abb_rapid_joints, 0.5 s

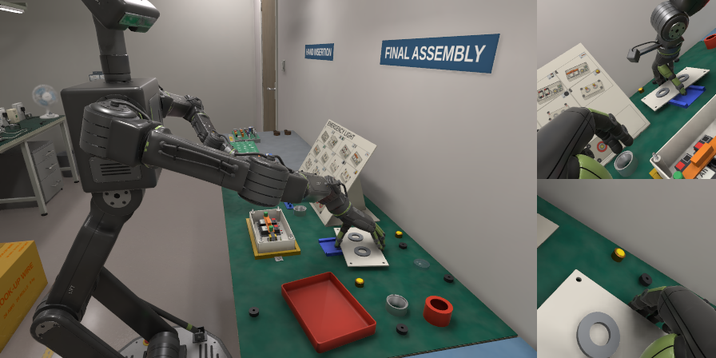R joints 72 18 -100 60 41 -49 78, 653 -120 15, 5 3 -100, 98 -17 4, 96, tips 15 -17 121, 21 108 122, 4 106 125, -13 106 121, -27 98 106. L joints 60 66 -99 137 -8 -47 90, 391 134 119, 30 -27 -92, -87 33 -38, 61, tips 15 -9 125, 23 -85 126, 6 -84 125, -10 -40 66, -22 -39 60. Torso joints 460. Base. Camera 234 -902 564, 17 91 -37, 98 -19 -1
T_ROB_R: MoveAbsJ [71.8,18.3,-100.0,60.1,40.7,-49.2,78.3], vmax, fine, tool0;
T_ROB_R: g_MoveTo 96.0;
T_ROB_R: Set_thumb [15.4,-16.9,120.8];
T_ROB_R: Set_index [21.0,107.6,122.5];
T_ROB_R: Set_middle [4.1,106.4,125.4];
T_ROB_R: Set_ring [-12.5,106.5,121.3];
T_ROB_R: Set_little [-27.5,97.9,105.6];
T_ROB_L: MoveAbsJ [60.1,66.3,-99.0,137.1,-7.9,-46.8,90.3], vmax, fine, tool0;
T_ROB_L: g_MoveTo 60.5;
T_ROB_L: Set_thumb [15.2,-9.0,124.6];
T_ROB_L: Set_index [23.4,-84.6,125.5];
T_ROB_L: Set_middle [5.9,-84.4,125.0];
T_ROB_L: Set_ring [-10.0,-40.1,66.0];
T_ROB_L: Set_little [-21.6,-39.1,59.8];
Set_torso [459.6];
Set_base [0.0,0.0,0.0];

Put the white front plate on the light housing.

T_ROB_R: MoveAbsJ [78.9,24.1,-100.1,76.1,42.8,-57.5,80.3], vmax, fine, tool0;
T_ROB_R: g_MoveTo 93.7;
T_ROB_R: Set_thumb [14.4,-10.4,122.8];
T_ROB_R: Set_index [20.9,105.0,123.5];
T_ROB_R: Set_middle [4.1,102.9,125.9];
T_ROB_R: Set_ring [-12.7,103.7,121.6];
T_ROB_R: Set_little [-28.3,101.1,104.3];
T_ROB_L: MoveAbsJ [60.2,66.5,-99.0,137.4,-7.8,-47.0,90.2], vmax, fine, tool0;
T_ROB_L: g_MoveTo 60.8;
T_ROB_L: Set_thumb [15.4,-8.7,124.6];
T_ROB_L: Set_index [23.4,-84.9,124.7];
T_ROB_L: Set_middle [5.9,-84.5,125.0];
T_ROB_L: Set_ring [-10.0,-40.1,66.1];
T_ROB_L: Set_little [-21.3,-38.9,59.7];
Set_torso [458.8];
Set_base [-0.2,0.0,0.0];
